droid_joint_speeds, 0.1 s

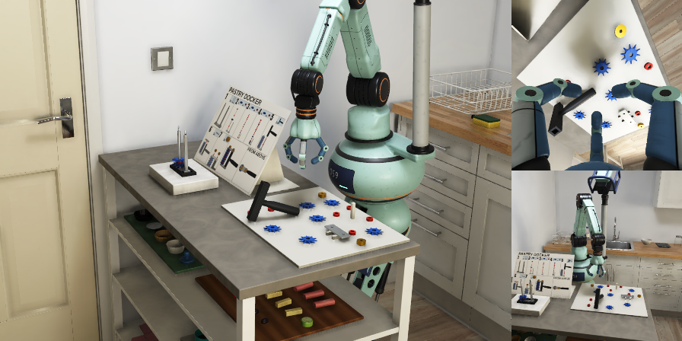R joints -29 17 116 -5 42 -80, 369 205 1005, 0 -1 -100, -38 93 -1, 48, tips 0 -32 133, 27 16 132, -28 16 133. Torso joints 308. Base. Camera 1498 1942 1717, -46 -82 -33, -88 48 1

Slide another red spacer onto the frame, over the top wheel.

[-0.53, 0.13, 0.02, -0.17, -0.17, 0.43, 0.66, 0.000, 0.000, 0.000, 0.000, 0.000, 0.000, 0.000, 0.000, 0.000, 0.000, 0.000, 0.000, 0.00]
